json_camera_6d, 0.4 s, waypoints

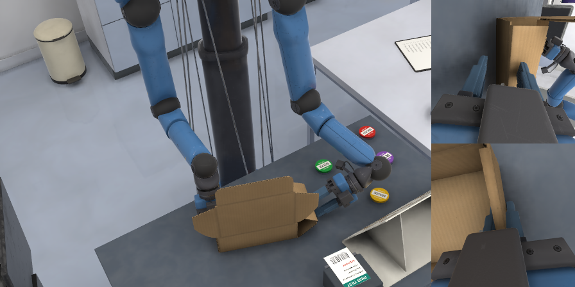R 0 269 1726, 15 91 38, -98 18 -4, 13. L 307 194 1712, -82 53 21, -56 -64 -52, 50. Base. Camera 1412, -11 -71 -69
{"right": {"position": [0.000, 0.269, 1.726], "rotation": [0.107, 0.364, -0.925, -0.983, 0.180, -0.043], "gripper": 0.013}, "left": {"position": [0.307, 0.194, 1.712], "rotation": [0.146, 0.546, -0.825, -0.556, -0.645, -0.525], "gripper": 0.050}, "base": [0.000, 0.000, 0.000]}

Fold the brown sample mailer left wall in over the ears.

{"right": {"position": [0.002, 0.273, 1.731], "rotation": [0.113, 0.367, -0.923, -0.981, 0.191, -0.044], "gripper": 0.007}, "left": {"position": [0.275, 0.188, 1.694], "rotation": [0.137, 0.493, -0.859, -0.711, -0.555, -0.432], "gripper": 0.053}, "base": [0.000, 0.000, 0.000]}
